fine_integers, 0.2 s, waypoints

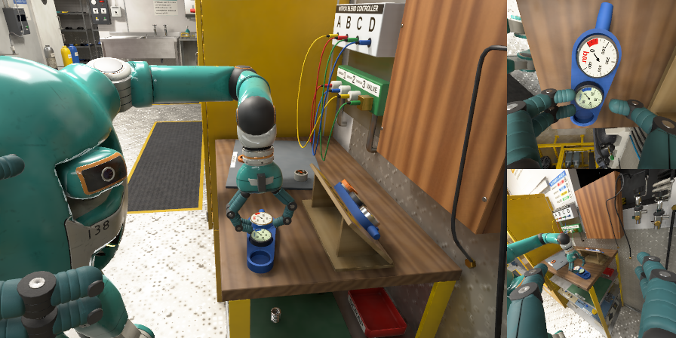R 311 -317 317, 59 79 -14, 77 -61 -19, 126, tips 0 -75 146, 12 74 147, -12 74 147. L 431 70 40, 8 -11 -99, 97 23 6, 42, tips 0 31 128, 12 -28 131, -12 -28 130. Base. Camera 479 -473 445, -11 89 -44, 99 13 1
31076,-31704,31707,-18256,-7000,-14362,12610,0,-7490,14558,1152,7363,14674,-1151,7363,14674,43073,7046,3986,18657,23581,-500,4204,0,3119,12848,1151,-2803,13058,-1152,-2787,13034,0,0,0

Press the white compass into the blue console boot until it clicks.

31104,-31646,31684,-18264,-6999,-14350,12610,0,-7487,14559,1151,7360,14675,-1151,7360,14675,43603,9216,5977,18841,21059,854,4666,0,3298,12853,1152,-3119,13053,-1152,-3098,13029,-14,0,1
